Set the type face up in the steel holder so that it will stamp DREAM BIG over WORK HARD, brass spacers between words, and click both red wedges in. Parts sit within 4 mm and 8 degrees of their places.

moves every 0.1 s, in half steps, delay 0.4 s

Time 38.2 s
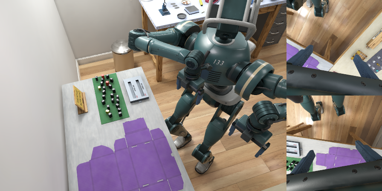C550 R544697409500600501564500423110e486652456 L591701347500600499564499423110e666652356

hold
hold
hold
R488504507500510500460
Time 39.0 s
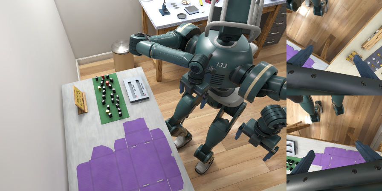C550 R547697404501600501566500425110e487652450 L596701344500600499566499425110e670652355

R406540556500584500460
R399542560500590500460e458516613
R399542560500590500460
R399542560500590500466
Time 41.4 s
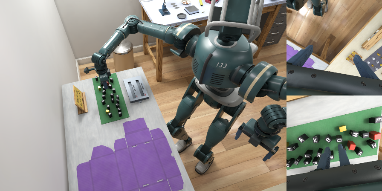C550 R430746472501600500474500597021e476677531 L596701344500600499566499425110e670652355

R501498498
R501500498
R500504500
R500510500500498500500
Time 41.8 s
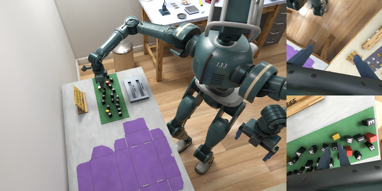C550 R426747475500600500486500599021e475678530 L596700344500600499566499425110e670652355

R500512500
R500510500500498500500
R502510501
R502512501
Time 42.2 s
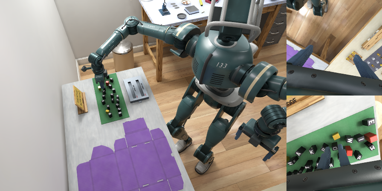C550 R426748475500600500486500599021e475678530 L596701344500600499566499425110e670652355

R500514500
R500500500
hold
R500500500500500500500
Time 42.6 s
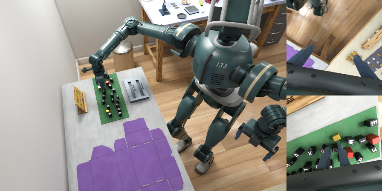C550 R426750474500600500485500599021e475678529 L596701344500600499566499425110e670652355

hold
hold
hold
R500500504
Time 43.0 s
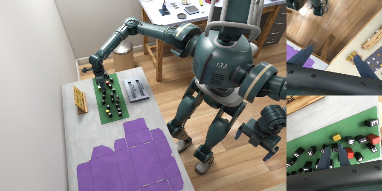C550 R426750474500600500485500599021e475678529 L596701344500600499566499425110e670652355

R500498504
hold
R500498500
hold
hold
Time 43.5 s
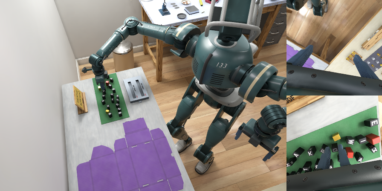C550 R426750475500600500484500599021e475678530 L596701344500600499566499425110e670652355

R500502500
R500508500
R500512500
R500512500
R498510499
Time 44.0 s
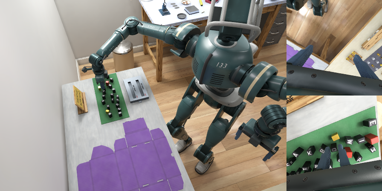C550 R426750475500600500484500599021e475678530 L596701344500600499566499425110e670652355

R498510499
R500508500
hold
hold
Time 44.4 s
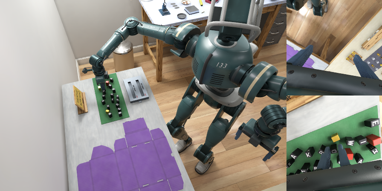C550 R426752475500600500484500599021e475679530 L596701344500600499566499425110e670652355

R500500500500500500488
hold
hold
hold
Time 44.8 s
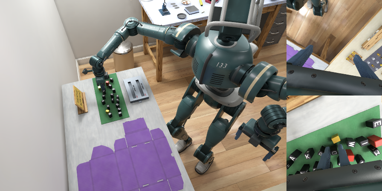C550 R426753475500600500484500599021e475679529 L596701344500600499566499425110e670652355

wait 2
R500486500
R500470500
R500454500
R502446501500498500500
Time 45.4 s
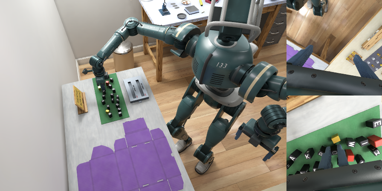C550 R426753475500600500484500599017e475679529 L596701344500600499566499425110e670652355

R510458503500490500500
R518476504500478500500
R534490508500458500500
R550496511500440500500
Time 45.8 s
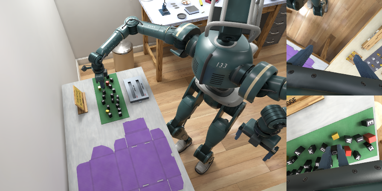C550 R426746475500600500484500599017e475678530 L596701344500600499566499425110e670652355

R564500516500424500500
R572500517501414498500
R574500517501410498500
R576500517501408498500
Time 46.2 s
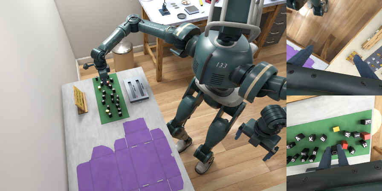C550 R432741477499600500461500592017e478677534 L596701344500600499566499425110e670652355

R576500517499410497500
R574502517499410497500
R564500514500422500500
R554500513500436500500
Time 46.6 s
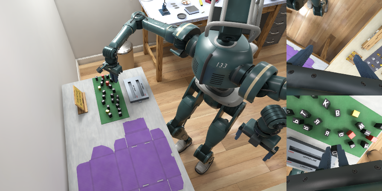C550 R447741480499600500413499550017e484678544 L596701344500600499566499425110e670652355

R538506510501454498500
R521514503501472498500
R508530502
R504542502500498500500
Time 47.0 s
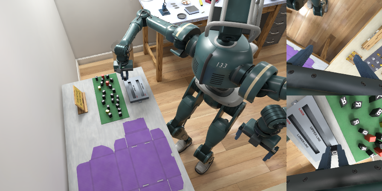C550 R463741484499600499401499489017e492679552 L596701344500600499566499425110e670652355

R500530500
R500510500
R500500500500500500500
hold
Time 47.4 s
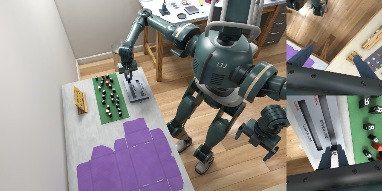C550 R467746485500600500404500471017e495680554 L596701344500600499566499425110e670652355

hold
R500500500
R499502502
R499506502
R499510502
R499510502
R499510502
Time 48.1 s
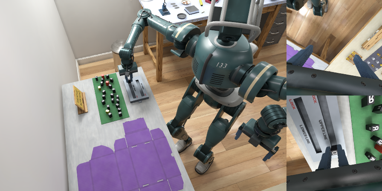C550 R467748485500600500404500471017e494680554 L596701344500600499566499425110e670652355

R499510502
R499510502
R499508502
hold
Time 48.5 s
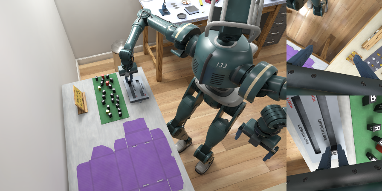C550 R467750485500600500404500471017e494680554 L596701344500600499566499425110e670652355

hold
R500500500500500500510
R500500500500500500509
hold
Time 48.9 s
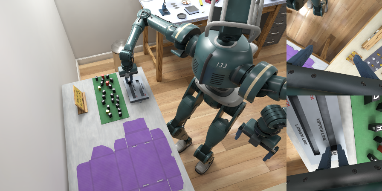C550 R466752486500600499404500471017e494680554 L596701344500600499566499425110e670652355

hold
hold
hold
R500476500
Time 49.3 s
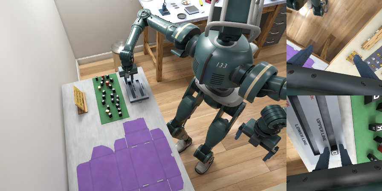C550 R466752486500600499404500471026e494680554 L596701344500600499566499425110e670652355

R498456499
R488462492
R474482480
R447494463500502500500
R427500449500504500500
R420502445
